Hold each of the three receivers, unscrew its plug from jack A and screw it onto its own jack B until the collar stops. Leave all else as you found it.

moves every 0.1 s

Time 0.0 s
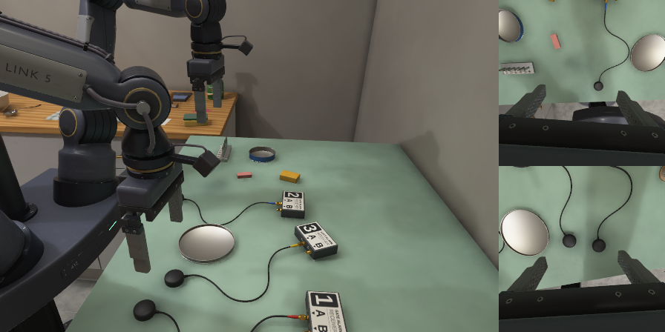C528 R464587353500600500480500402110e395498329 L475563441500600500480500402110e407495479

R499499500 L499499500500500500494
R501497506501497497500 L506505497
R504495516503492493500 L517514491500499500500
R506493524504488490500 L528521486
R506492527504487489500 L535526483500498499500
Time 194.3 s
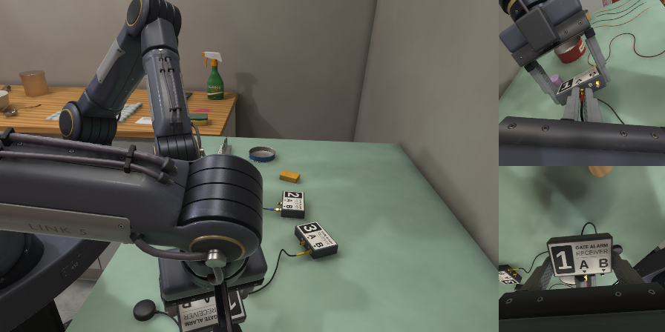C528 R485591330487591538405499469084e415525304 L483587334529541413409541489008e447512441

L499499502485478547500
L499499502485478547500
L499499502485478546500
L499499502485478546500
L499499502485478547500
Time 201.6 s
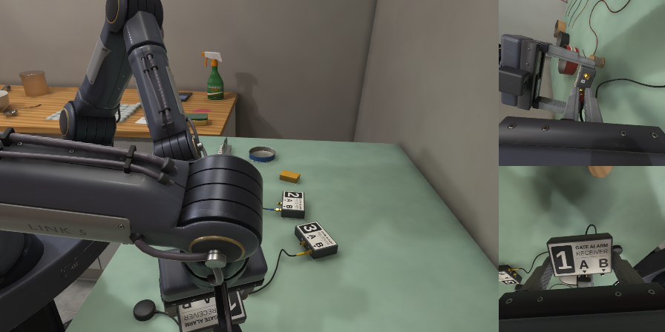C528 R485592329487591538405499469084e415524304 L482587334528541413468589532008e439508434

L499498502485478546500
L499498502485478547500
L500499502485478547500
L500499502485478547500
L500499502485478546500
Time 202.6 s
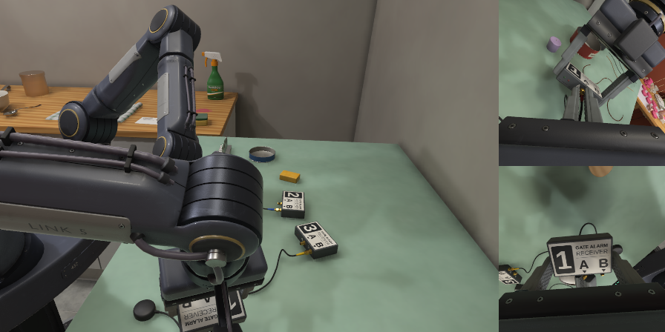C528 R485591330487591538405499469084e415524304 L483587334528541413439438451008e455518449

L500499502485477547500
L500499503485478546500
L500499503485478547500
L500499502485477547500
L500499502485477547500
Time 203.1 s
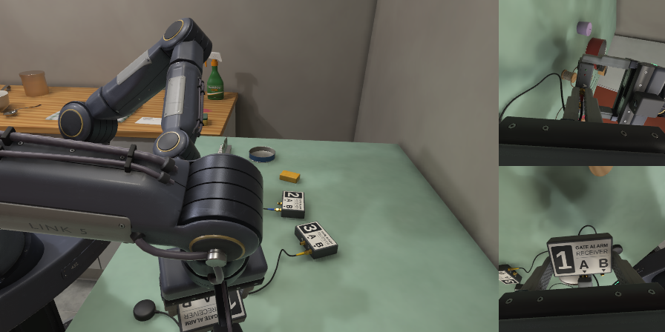C528 R485591330487591539405499469084e415524304 L483587334529541413530410467008e461525453

L500499502485478546500
L500499502485477547500
L499499502485478546500
L499500502485478547500
L499500502485478547500
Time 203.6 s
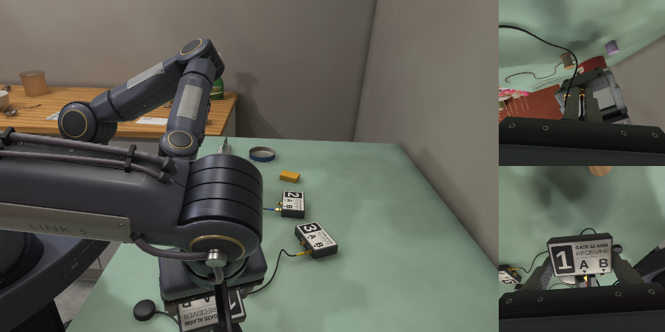C528 R485591330487591539405499469084e415524304 L483587334528541413593466514008e468536459

L499499502487479543500
L499499502492486528500
L499499502497495510500
hold
hold
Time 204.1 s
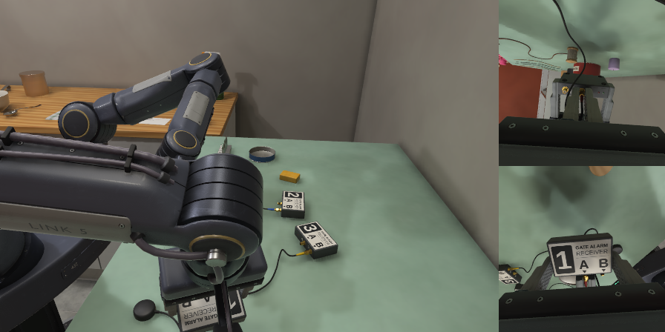C528 R485591330486591539405499469084e415524304 L482587334528541413595502532008e471544461

L499499502500500498510
L499499502500500498507
hold
hold
hold
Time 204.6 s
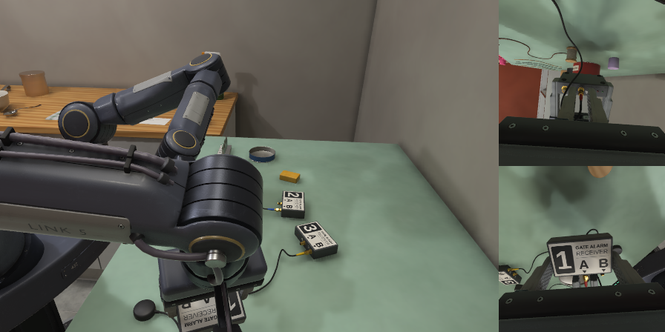C528 R485592329486591538405499469084e415524304 L483587335529541413595501532015e471544461

L499500501
L499500501504506489500
L499500500510514471500
L499499500513520458500
L499499500514522453500
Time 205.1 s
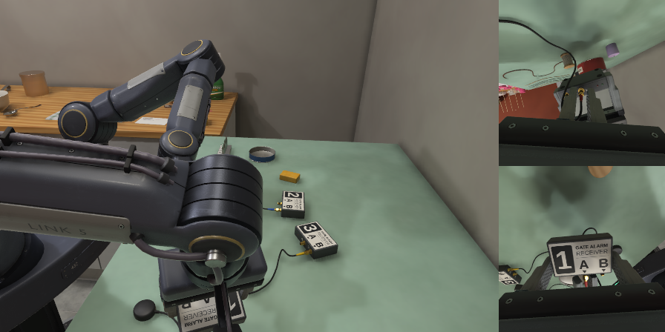C528 R485591329487591538405499469084e415524304 L483587334529541414592464513015e468536459

L499499501515522452500
L499499501515522453500
L499499501515522454500
L499499501515522453500
L499499501515522453500
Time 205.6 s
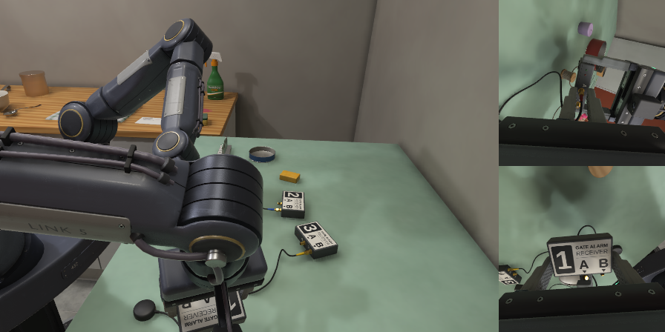C528 R485591329487591538405499469084e415524304 L483587334529541413517409462015e461525454

L499500501515522454500
L499499500515522453500
L499500500515522453500
L499499501514522454500
L499499501514522454500
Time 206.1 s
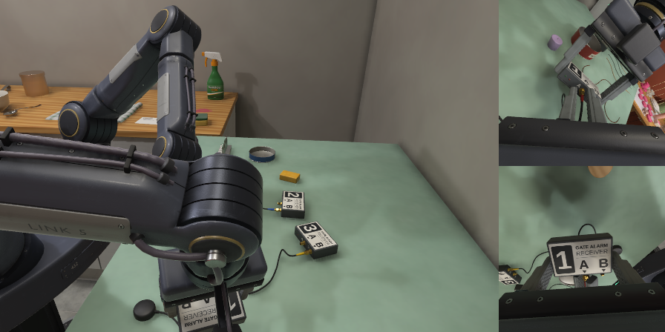C528 R485592329487591538405499469084e415524304 L483587334528541413430447452015e456519449

L499500501515522454500
L499499501515522453500
L500499501514521454500
L499500501514522452500
L499499501514522453500
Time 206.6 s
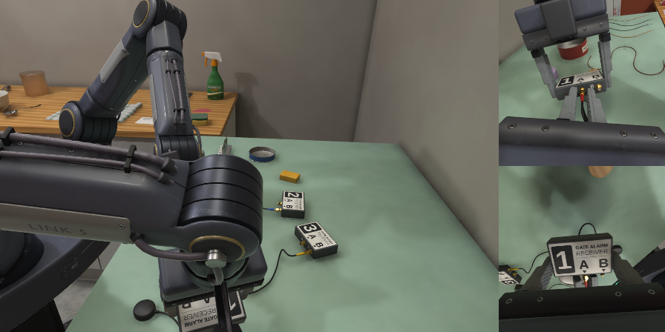C528 R485592329487591538405499469084e415524304 L482587334528540413408536487015e449513443

L499499501515522453500
L500499501515521454500
L499499501515522453500
L499499501514522453500
L500499501514521454500
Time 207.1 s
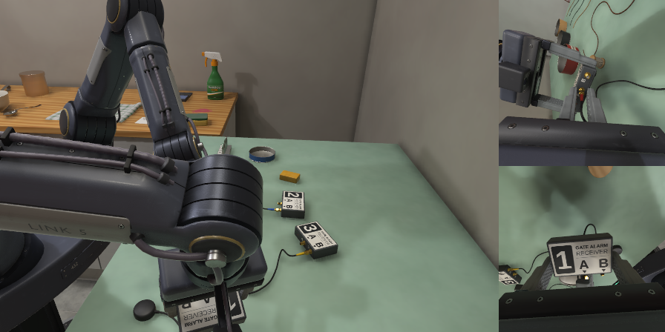C528 R485591329487591538405499469084e415524304 L482587334528541413473590533015e440508434

L499499501515521454500
L499499501515522454500
L499500501511517464500
L500499501505508482500
hold
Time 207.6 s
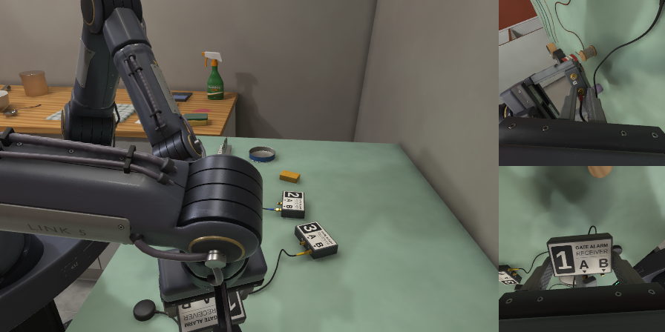C528 R485592329487591538405499469084e415524304 L482587334528541413536579549015e431506426

hold
hold
L499499501500500500485
hold
hold
L499500502
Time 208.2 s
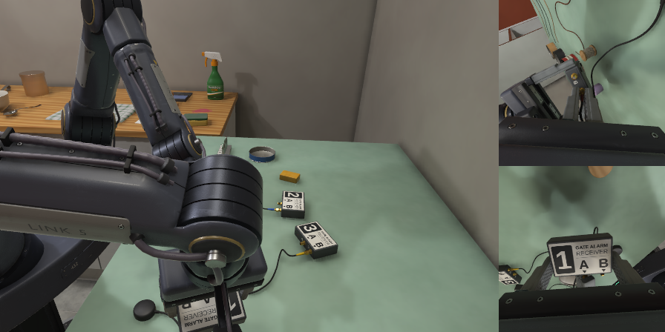C528 R485592329487591538405499469084e415524304 L483587334528541413536579549008e431506426

hold
hold
L499500502494491519500
L499500502488481539500
L499499502485477547500
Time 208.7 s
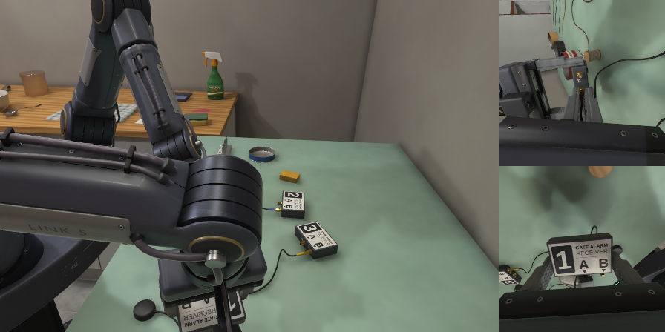C528 R485592329487591538405499469084e415524304 L482587334528541413506589544008e435506429

L499499502485478547500
L499499502485478547500
L499499502485478547500
L499499502485478546500
L499499502485478547500
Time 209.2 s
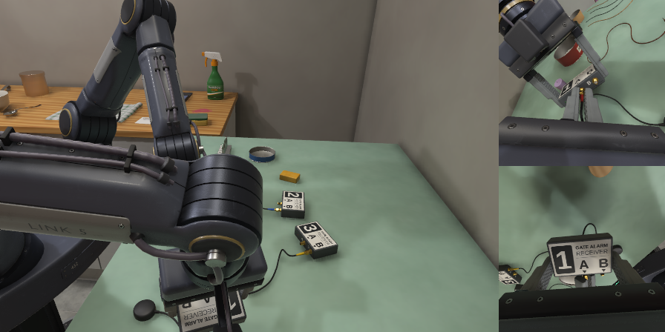C528 R485591330487591538405499469084e415524304 L482587334529541413417556499008e444510439

L499499502485478547500
L499499502485478547500
L499499502485478547500
L499499502485478547500
L499498502485478547500
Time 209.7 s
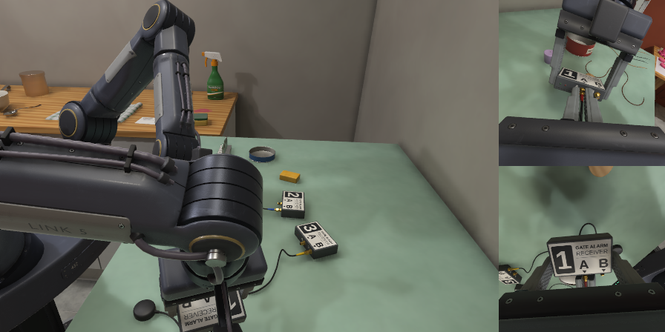C528 R485591330487591538405499469084e415524304 L482587334528541413415469458008e453516446

L499498502485477547500
L499499502485477547500
L499499502485477547500
L499499502485478547500
L499499502485478547500
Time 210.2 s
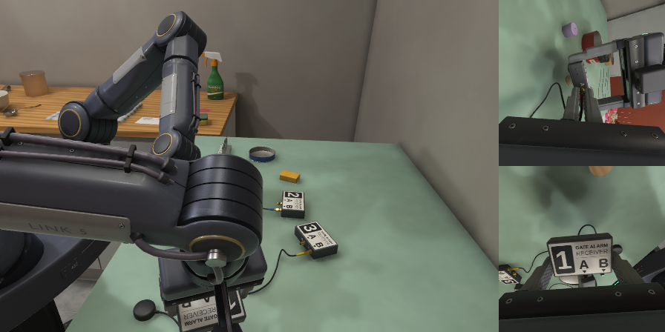C528 R485591330486591539405499469084e415524304 L482587334528541413492411455008e458521451

L500499502485478547500
L500499502485477547500
L500499502485477547500
L499499502485477547500
L499499502485478546500
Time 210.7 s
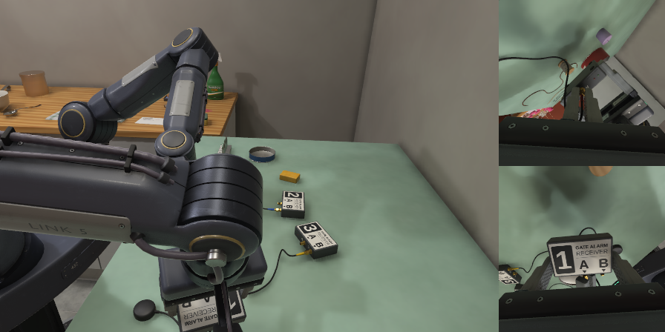C528 R485591330487591538405499469084e415524304 L482587334529541413570430490008e464530456

L499499502485478547500
L499499503485478547500
L499499503487480543500
L499499502492487527500
hold
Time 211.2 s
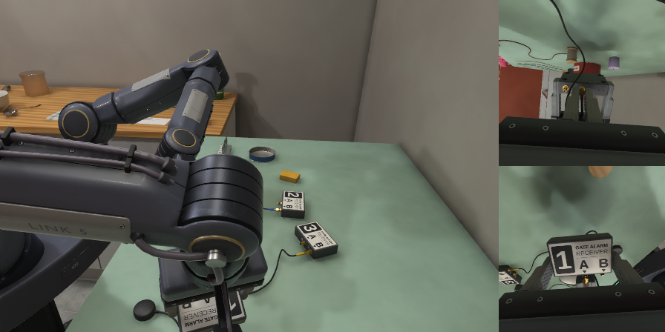C528 R485591329487591538405499469084e415524304 L482586335528541414595501532008e470542461

L499500501
hold
hold
L498498502499500500500
L496498503
L493498502
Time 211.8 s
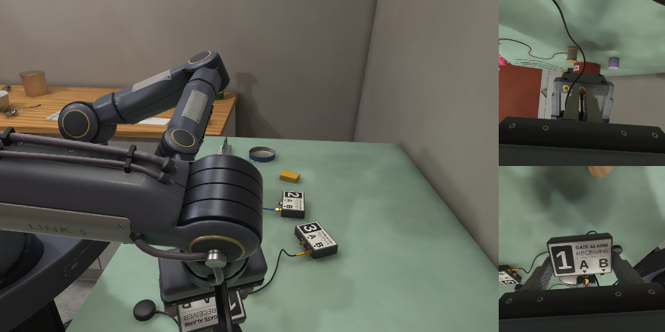C528 R485591329487591538405499469084e415524304 L482586335529541413595501532008e471543462

L490498500
L490499498
L493500498
hold
hold
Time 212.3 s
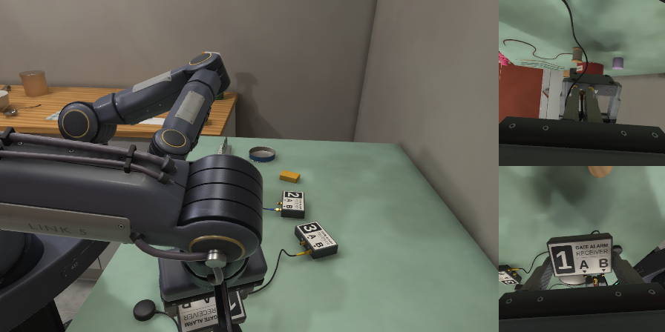C528 R485591329487591538405499469084e415524304 L478586334528541413595501531008e471544461

hold
L495498499
L492498498
L492499498
L495499499
L497499499500501499500
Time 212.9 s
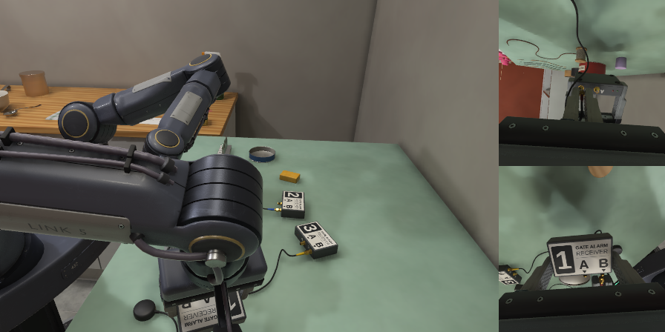C528 R485591329487591538405499469084e415524304 L476586333529541413595501532008e471544459

L498500499
L500500499500500500500
L500500499
L500500498
L500501498
